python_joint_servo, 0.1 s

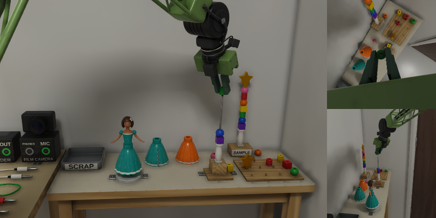R joints 0 24 92 5 35 -9, 938 17 261, 49 5 -87, 10 -99 0, 19. Torso joints 411. Base. Camera 173 -495 465, 68 68 -27, 71 -70 1
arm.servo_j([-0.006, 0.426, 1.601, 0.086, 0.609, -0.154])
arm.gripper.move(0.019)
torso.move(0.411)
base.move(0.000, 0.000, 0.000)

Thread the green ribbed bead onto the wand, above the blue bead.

arm.servo_j([-0.005, 0.442, 1.644, 0.095, 0.544, -0.166])
arm.gripper.move(0.016)
